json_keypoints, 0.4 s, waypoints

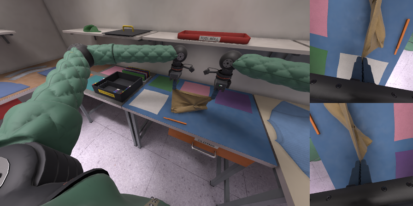R 730 -83 908, 0 1 -100, 100 -3 0, 2. L 735 159 909, 0 0 -100, -100 3 0, 2. Base. Camera 141 35 1284, 69 31 -66, 41 -91 0
{"right": {"points": [730.1, -84.0, 1028.2, 719.6, -83.1, 908.2, 741.4, -83.7, 908.2]}, "left": {"points": [735.6, 158.6, 1029.0, 724.6, 158.9, 909.0, 746.4, 158.3, 909.0]}, "base": [0.0, 0.0, 0.000]}

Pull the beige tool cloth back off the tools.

{"right": {"points": [822.7, -84.0, 943.0, 778.2, -82.6, 831.1, 797.3, -83.1, 825.3]}, "left": {"points": [825.7, 156.3, 945.5, 781.2, 157.6, 833.7, 800.3, 157.1, 827.8]}}
